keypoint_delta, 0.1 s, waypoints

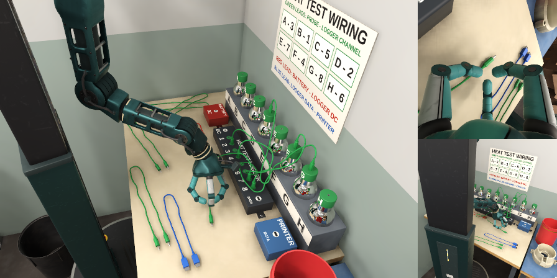R 11 757 571, 7 82 -57, -81 -29 -51, 20, tips 0 -18 137, 16 9 137, -16 9 136. Base. Camera 797, 1 65 76, 100 -1 0

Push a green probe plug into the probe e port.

R499520480502500500502500500t500500500i500500500m500500500 B500500500
